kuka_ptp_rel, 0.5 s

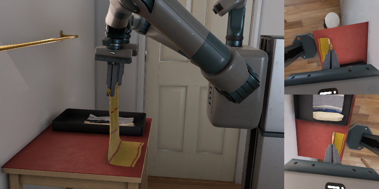R joints 114 23 -91 111 110 -90 -2, 506 -41 281, 7 0 -100, -100 0 -7, 2. L joints 133 28 -117 116 119 -72 -15, 506 113 270, 6 1 -100, 100 0 6, 2. Torso joints 623. Base. Camera 276 1257 539, 10 -97 -23, -99 -11 3

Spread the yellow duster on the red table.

R: PTP_REL {A1 -5.46, A2 -0.98, A3 -3.70, A4 -6.70, A5 -6.65, A6 2.55, A7 -6.37}
R: GRIP(0.4)
L: PTP_REL {A1 -7.00, A2 -2.28, A3 -3.29, A4 -7.18, A5 -5.34, A6 3.22, A7 -3.92}
L: GRIP(4.2)
